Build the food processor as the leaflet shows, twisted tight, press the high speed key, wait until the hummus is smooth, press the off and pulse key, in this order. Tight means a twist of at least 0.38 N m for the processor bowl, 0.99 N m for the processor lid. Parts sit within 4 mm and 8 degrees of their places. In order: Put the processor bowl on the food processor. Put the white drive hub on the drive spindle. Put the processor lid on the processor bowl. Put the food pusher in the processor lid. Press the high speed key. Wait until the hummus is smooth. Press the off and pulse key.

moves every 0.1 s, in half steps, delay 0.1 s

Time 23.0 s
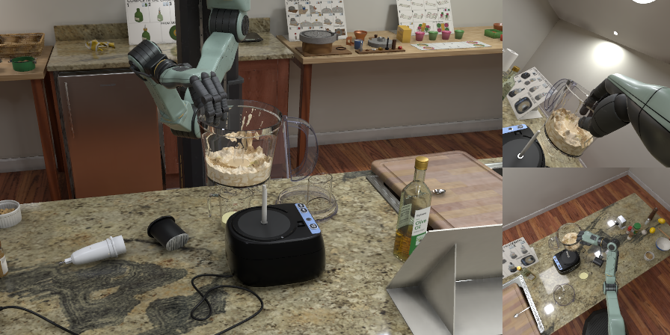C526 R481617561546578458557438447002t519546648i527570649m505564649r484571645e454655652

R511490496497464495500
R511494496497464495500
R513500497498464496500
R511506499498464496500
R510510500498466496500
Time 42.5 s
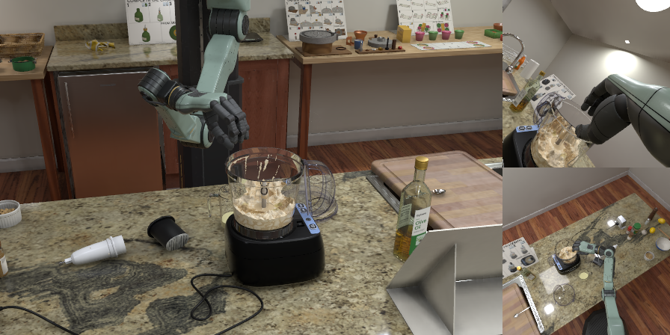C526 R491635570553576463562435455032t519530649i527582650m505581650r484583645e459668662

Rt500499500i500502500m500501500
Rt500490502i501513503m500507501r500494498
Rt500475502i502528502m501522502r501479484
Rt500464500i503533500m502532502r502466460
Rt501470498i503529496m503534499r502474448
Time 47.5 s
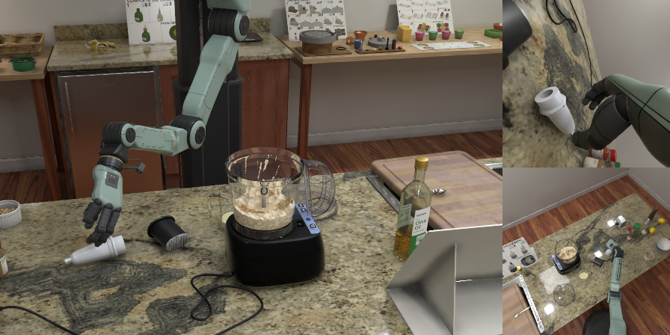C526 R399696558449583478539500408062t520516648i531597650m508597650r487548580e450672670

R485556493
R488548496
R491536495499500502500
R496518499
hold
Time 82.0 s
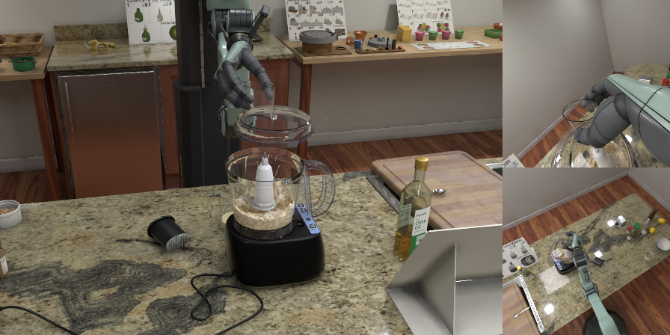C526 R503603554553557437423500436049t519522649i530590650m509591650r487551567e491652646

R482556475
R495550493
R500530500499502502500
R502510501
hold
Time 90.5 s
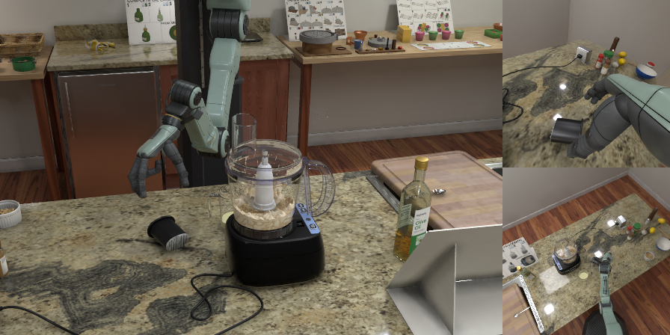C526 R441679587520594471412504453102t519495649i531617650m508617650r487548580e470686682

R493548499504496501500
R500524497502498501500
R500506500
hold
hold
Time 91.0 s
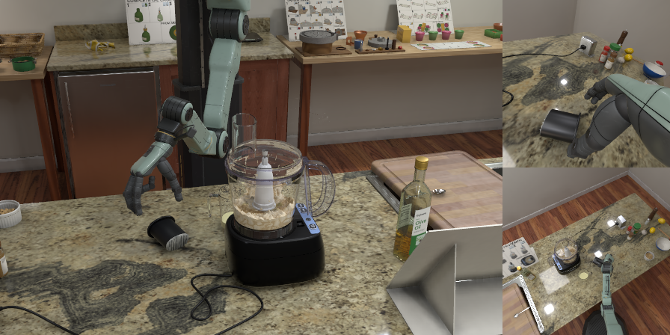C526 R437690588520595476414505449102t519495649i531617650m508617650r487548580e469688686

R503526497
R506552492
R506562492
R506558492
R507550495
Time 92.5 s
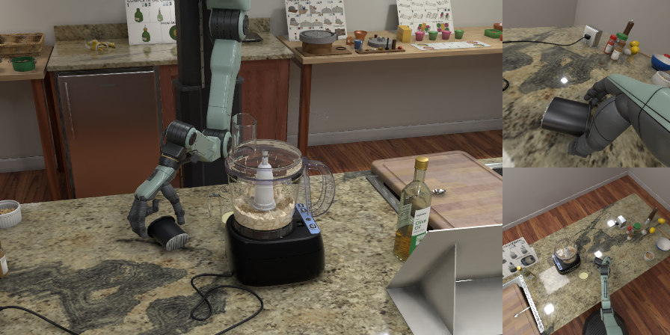C526 R439707586520595476414505449092t520501649i531612650m508612650r487548580e472692692

Rt500511500i500489500m500489500
Rt500511500i500489500m500489500
Rt500504500i500499500m500499500
Rt501516499i499494500m500497499r500501497
Rt502529497i498489499m500491498r500500496
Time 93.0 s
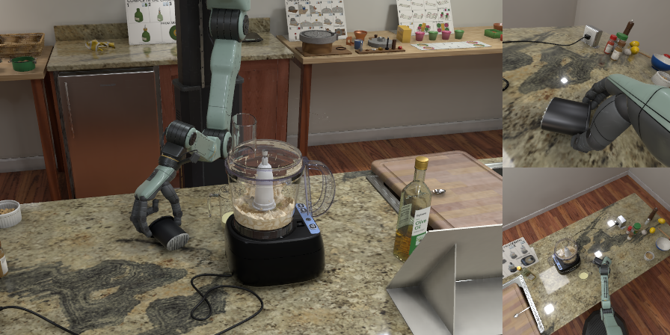C526 R439707586520595476414505449071t519510649i531601650m508599650r487548580e472692692

Rt502531496i498485499m500487497
Rt502532495i498482498m500480496r500500497
Rr500500497
Rr500500497
Rm501480496r500501497
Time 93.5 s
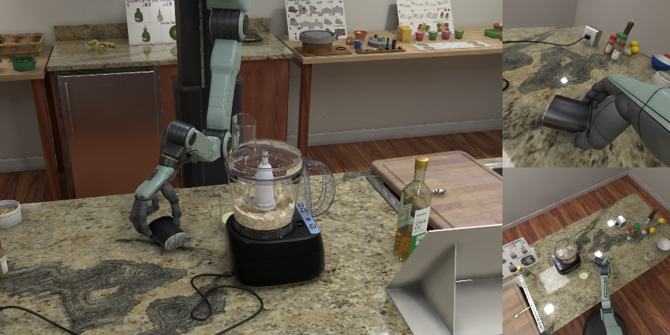C526 R439707586520595476414505449067t520514649i531599650m507601650r487548574e472692692

R500496500t502532494r500501497
R500474500
R503450500502500501500r500501497
R513428490504494511500
R525416479508488519500
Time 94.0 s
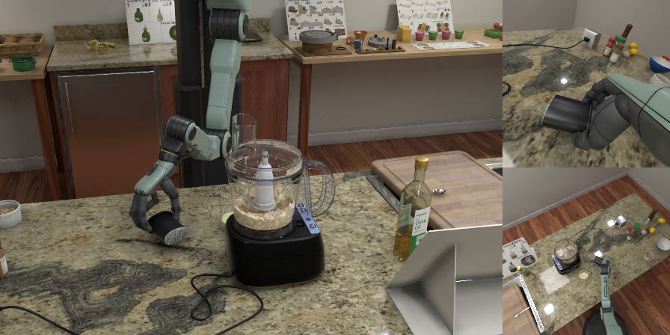C526 R439702586519595476414505449067t520514649i531599650m507601650r487549570e472691690

R534412471508482525500r500501498
R537412468508480528500
R535410467509480530500
R532408467509482530500
R529406467509482530500
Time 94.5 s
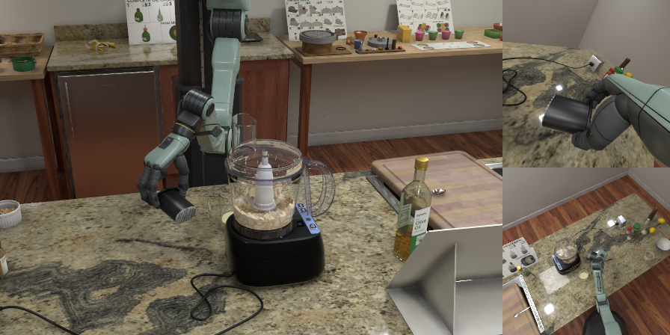C526 R447678578499599485424490436067t520514649i531599650m507601650r487551567e476682674

R528404469509482530500
R528400472508482532500
R527400473508482532500
R526400475507484529500
R527398476507484529500
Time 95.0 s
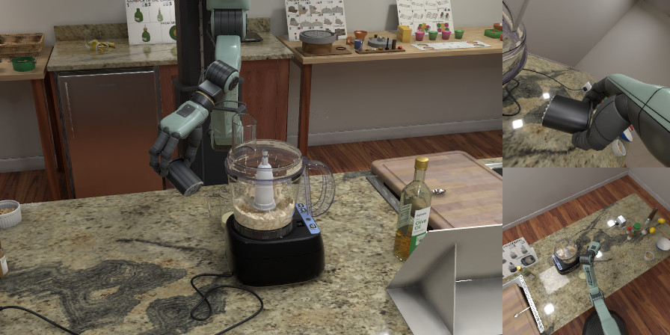C526 R453651570472595491441475423067t520514649i531599650m507601650r487551567e483668658

R528400479507484529500
R528400479509486530500
R529398480509486530500
R531398481509484530500
R535402482510484532500
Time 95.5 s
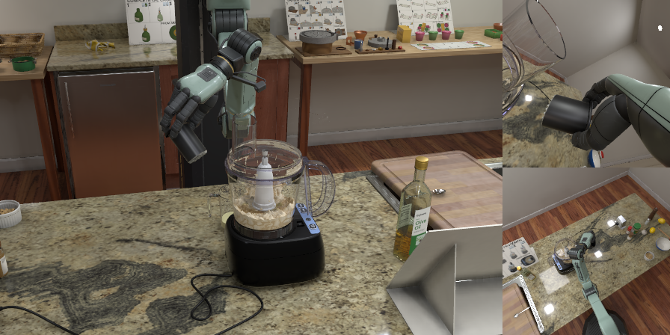C526 R460623564447585493461468414067t520514649i531599650m507601650r487551567e493652646

R538406482510484532500
R544410481512484530500
R551416482512484530500
R559424481512484530500
R568434480512484530500
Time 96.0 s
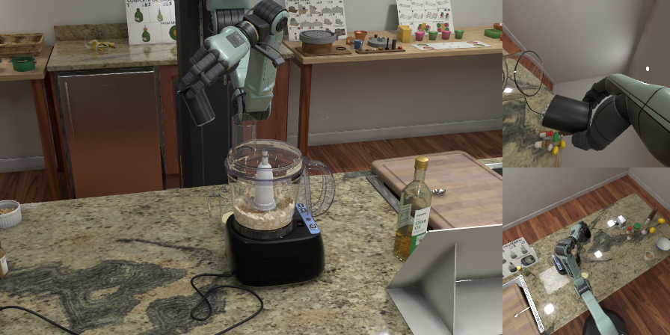C526 R470596559426567492484471406067t520514649i531599650m507601650r487551567e504635640

R579446479512482530500
R586462480513480529500
R590486481513480526500
R588510484511482522500
R554530490506490515500
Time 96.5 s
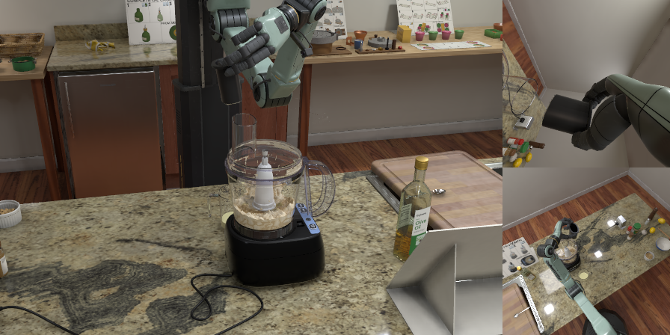C526 R491583553412546485507482402067t520514649i531599650m507601650r487551567e518626641

R521538496
R498528499
hold
hold
R502498501
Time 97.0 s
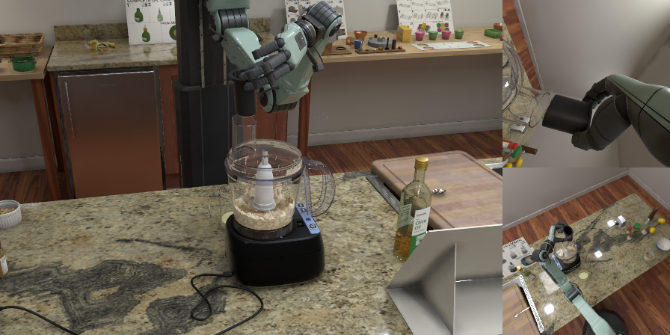C526 R498590551410540483512485402067t520514649i531599650m508601650r487551567e522631644

hold
hold
R500502500500500503500
R502504501499500507500
R506508502500502510500
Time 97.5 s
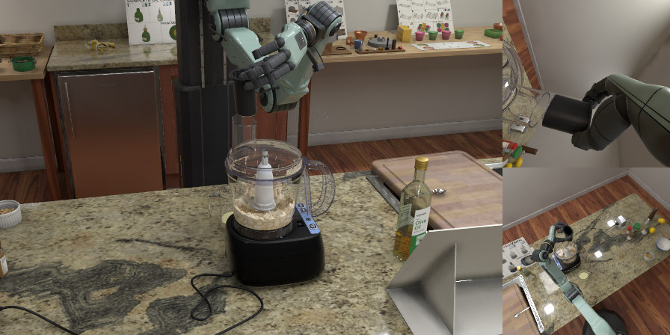C526 R498590551410540483512485402067t520514649i531599650m507601650r487551567e522631644

R507508501501502508500
R503512500
R500516500
hold
R499502502
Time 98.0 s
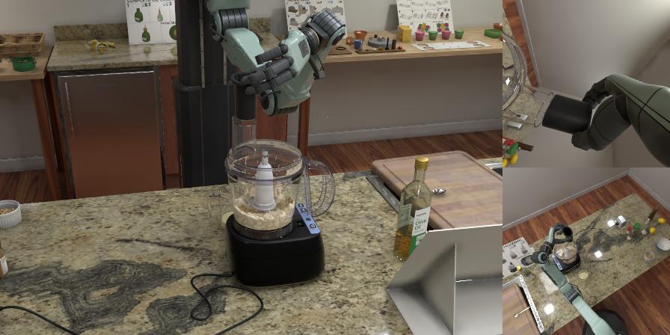C526 R499593551408535484512486402067t520514649i531599650m508601650r487551567e522634645

hold
R500500500
hold
R500500500500502503500
R500502500499504504500
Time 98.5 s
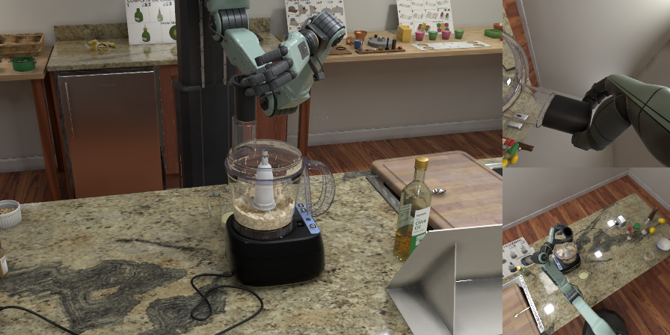C526 R499593552408535484512486402067t520514649i531599650m508601650r487551567e522635645

R503504500
R503504500500502503500
R500508500500502503500
R498514499
R500518500
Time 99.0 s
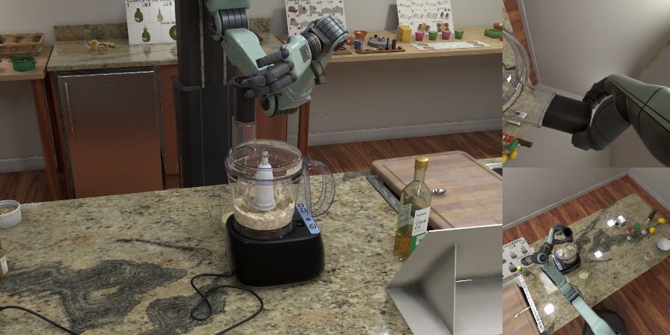C526 R499594552406532486510486401067t520514649i531599650m508601650r487551567e523635646

R499518502
hold
R500502500
hold
hold
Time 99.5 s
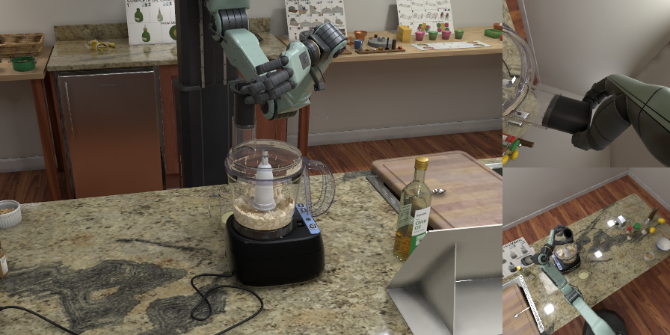C526 R499598551406532486510486401067t520514649i531599650m508601650r487551567e522638647

R500510500t502524497i498487499m501485497r500501500
R500522500t500508500i499496500m500495499r500501500
R500526500t500499500i500501500m500501500r500499500
R500526500r500499500
R500526500i500501500m500502500
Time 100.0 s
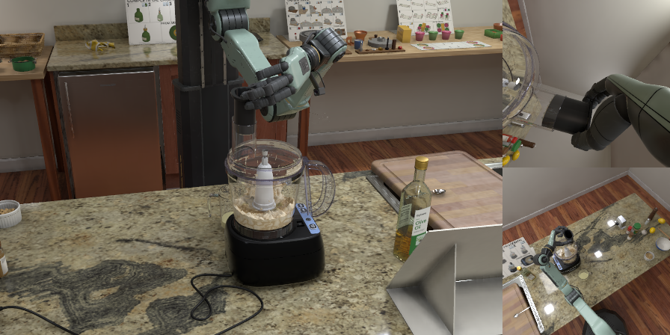C526 R499601551406532486510486401069t520512649i531599650m507601650r487552567e522640648

R500526500t500499500i500501500
R500526500t500497500i500503500m500504500
R500524500t500492500i499506500m501508500r500499504
R500524500t500494500i499507500m501508500r500499506
R500524500t500497500i499504500m501503500r500498509
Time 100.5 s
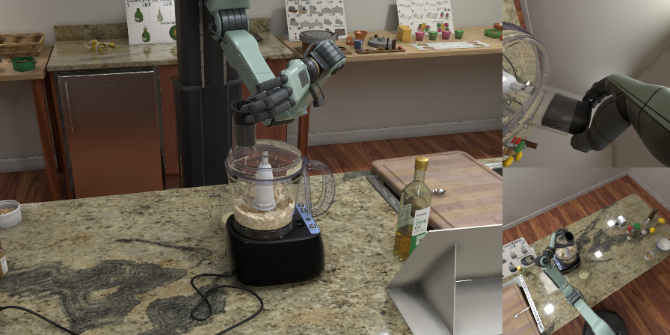C526 R499608551406532486510486401077t520509649i531604650m507606650r487550568e521645650

R500514500i499500500m500498500r500499507
Rt499501500i500498500r500499507
Rt500504500i500499500m500499500r500500504
Rt500510500i500496500m500498499r500500499
R499500502m500497499
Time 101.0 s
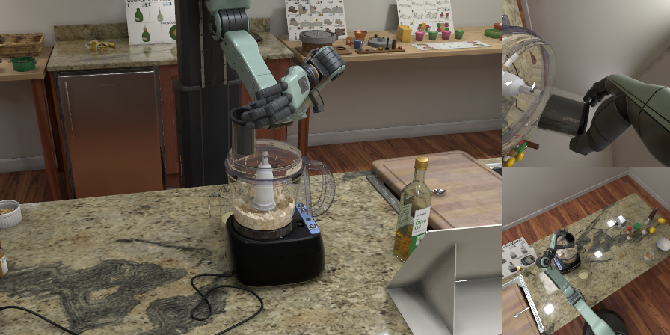C526 R499612551406532486510486401083t520505649i531608650m508608650r487548579e521647651

R500504500t500502500i500499500m500499500r500500499
R500510500t500498500i500501500m500502501r500500501
R500512500t500497500m500503501r500500502
R500512500t500497500i500501500m500503500
R500508500t500497500i500501500
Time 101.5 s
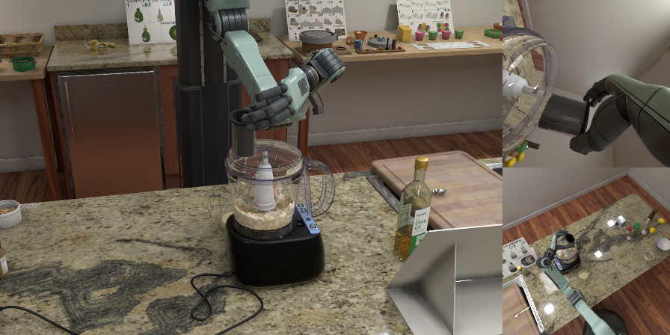C526 R499613551406532486510486401083t520506649i531609650m508608650r487548578e520648651

R502504501t500495500i500503500m500504500
R510492503t500493500i500507500m500507500
R520482504t500493500i500507500m500507500
R526474503r500500501
R529472503
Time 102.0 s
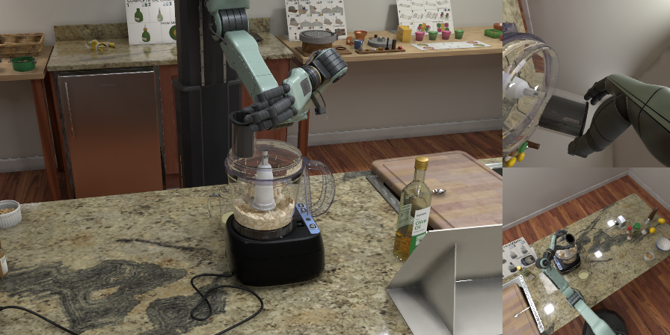C526 R501613552406532486510486401098t520498649i531615650m508615650r487548579e522647651

R526474503
R519480505
R510488503
hold
hold
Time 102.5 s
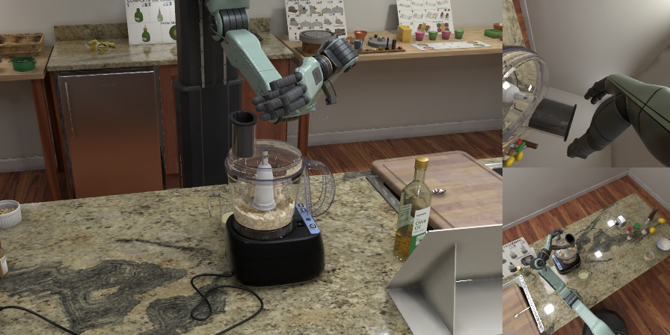C526 R507607553406532486510486401102t520496649i531617650m508617650r487548580e526642650

hold
Rt506503501i500503499m500501500
Rt537523501i501513496m500511500r500499508
Rt564557486i502536484m499530496r498510540
Rt563586463i503547472m498554481r494560563
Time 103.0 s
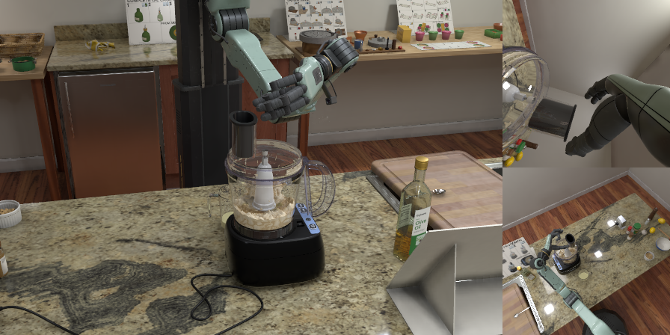C526 R507607553406532486510486401101t530500650i531621649m508619650r487548582e526642650

Rt524598445i502535476m498548479r491612537
Rt486578450i501517485m498534478r493613496
Rt475545470i501507493m499515487
Rt485516490i501502498m500505495r499523482
Rt496497506i501492508m500472519r501493505
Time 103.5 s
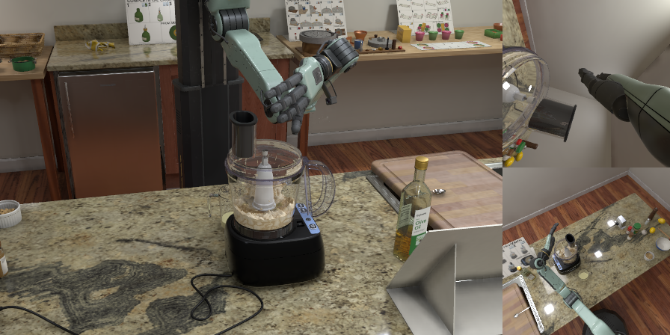C526 R507607553406532486510486401036t576620590i534668620m506681625r478667623e526642650

Rt493486517i502477519m500404522r504436526
Rt483478521i502472521m501372476r508384498
Rt473477517i503479513m501402432r508391448
R500500500t477487507i501486507m501460434r502438431
Rt488494503i500490504r500487452
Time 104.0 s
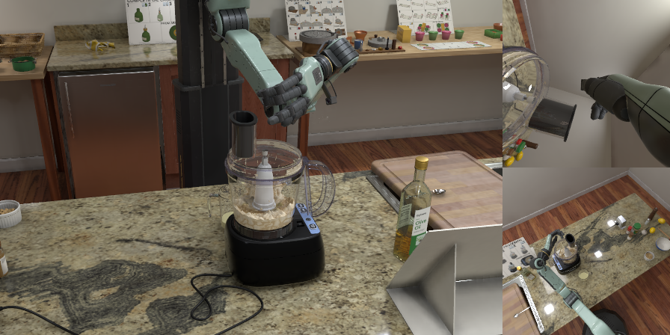C526 R507607553406532486510486401000t555603610i537642641m507552610r486558620e526642650

Rt496496502m500501492r501500487
Rt500496502r500501493
R509506508500500497500t500496501i500499501
R527514524499500494500t500498500
R546524545499498492500t499499499
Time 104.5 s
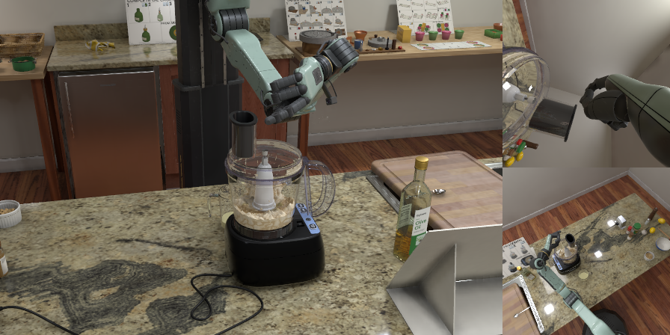C526 R508607553407533486510486401000t542594614i537632645m507549578r486545572e526642651

R559530564500496487500
R563536575501496486500
R559538579501496483500
R552542581502496481500
R547546582502496481500
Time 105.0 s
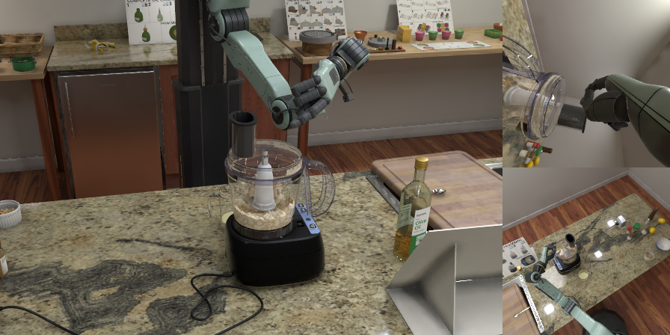C526 R523617570412544482513484402000t541593613i537632645m507549578r486545570e533652661

R538556580504496480500
R526566576506496479500
R515580561508496481500
R503594541511494483500
R494602521513494487500
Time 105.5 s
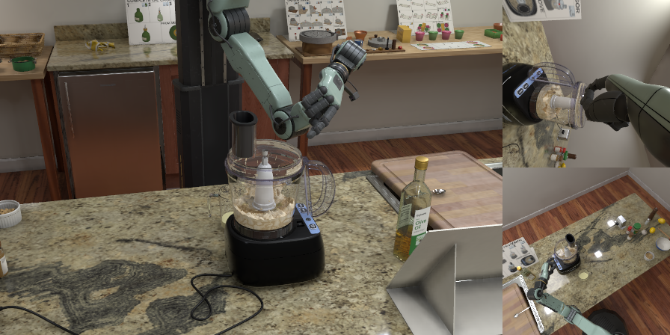C526 R533634590423560478516485402000t541593613i537632645m507549578r486545570e533666674

R485604503514496489500
R482604493515496491500
R482602490515496491500
R484586492513498493500
R487564494509498495500
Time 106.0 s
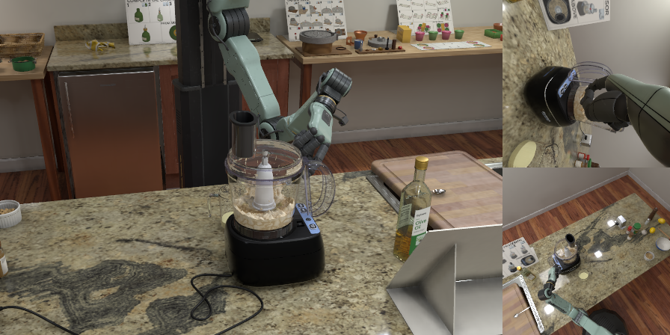C526 R530663592430569483520496402000t541593613i537632645m507549578r486545570e522678682

R491540498
R496516502501500498500
hold
hold
hold
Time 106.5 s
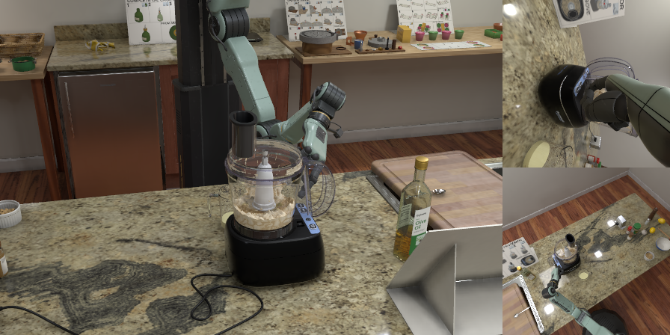C526 R528672592432572486520500402000t541593613i537632645m507549578r486545570e518681684

R500514497
R500526497
R498526499
R500520500
R500518500
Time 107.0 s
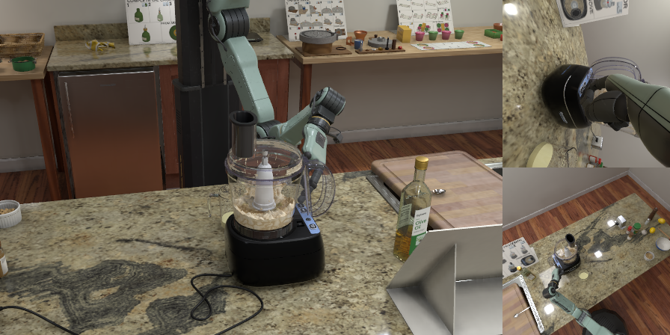C526 R528677591432572486520500402000t541593613i537632645m507549578r486545570e517682685

R500516500
R500510500
hold
R498506499
Ri503499500
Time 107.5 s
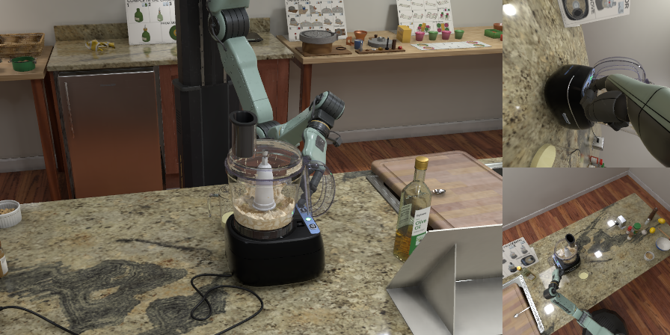C526 R528679591432572485520499402000t541593613i535633645m507549578r486545570e516683687

hold
R498504499i504498500
R498488499
R500470500
R515454507
